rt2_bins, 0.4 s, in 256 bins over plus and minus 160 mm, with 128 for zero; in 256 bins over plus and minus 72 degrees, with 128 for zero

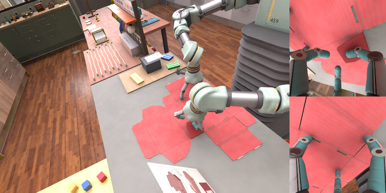R 485 -108 15, 0 0 -100, -100 0 0, 141, tips 0 -79 146, 68 39 146, -68 39 146. L 621 46 46, 0 -40 -92, 1 92 -40, 45, tips 0 31 134, 26 -15 132, -27 -15 132. Base. Camera 864 428 650, -14 -72 -68, -89 39 -23

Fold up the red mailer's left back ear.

0 128 128 128 128 128 128 29 128 129 129 128 128 128 128 127 128 128 123 122 124 128 128 171 128 129 128 128 128 128 128 128 128 128 128 128
